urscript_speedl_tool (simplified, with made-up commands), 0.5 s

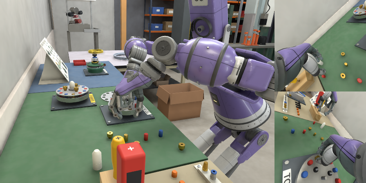R -22 353 833, 0 100 0, -40 0 -92, 14, tips 15 32 124, 24 59 125, 6 62 125, -10 43 56. L -23 282 576, 0 100 0, 99 0 10, 33, tips 15 -23 125, 24 -71 126, 6 -71 126, -10 -40 66. Base. Camera 436, 1 34 94, 100 -2 0

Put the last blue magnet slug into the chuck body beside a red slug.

right: speedl(in_tool([0.157, 0.076, 0.000, 0.01, 0.00, 0.50]), a=5)
right: rq_move(172)
right: set_thumb([0.000, -0.011, 0.000])
right: set_index([0.000, 0.021, 0.000])
right: set_middle([0.002, 0.016, 0.000])
right: set_ring([0.000, -0.005, 0.019])
left: speedl(in_tool([0.000, 0.000, 0.000, 0.00, 0.00, 0.00]), a=5)
left: rq_move(168)
left: set_thumb([0.000, 0.000, 0.000])
left: set_index([0.000, 0.000, 0.000])
left: set_middle([0.000, 0.000, 0.000])
left: set_ring([0.000, 0.000, 0.000])
set_base([0.000, 0.000, 0.000])
